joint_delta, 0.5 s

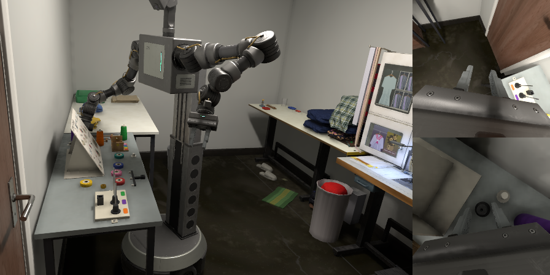R joints -11 45 -6 89 -46 -24 -142, 392 -448 39, 40 21 -89, 46 -89 0, 46. L joints 49 115 -84 135 -28 -41 -45, 289 630 355, 49 41 -77, 64 -77 0, 38. Torso joints 925. Base. Camera 976 1501 750, -61 -73 -31, -78 61 9

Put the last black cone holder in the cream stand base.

R512486483463522510468500 B500500500
